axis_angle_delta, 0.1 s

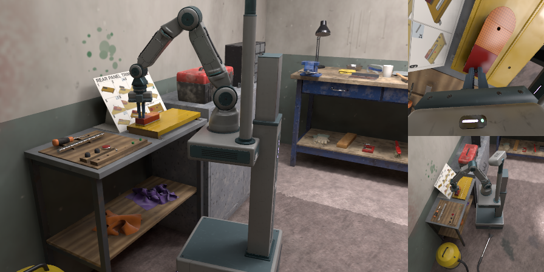R 466 64 940, -1 0 -100, -94 -33 0, 8. Base. Camera -360 1606 1433, 29 -90 -33, -95 -31 0

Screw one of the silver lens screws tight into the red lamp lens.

position: 0.0 0.1 -0.1; rotation: 0.00 0.00 -1.00 28.7; gripper: 0.0
base: 0.0 0.0 0.0
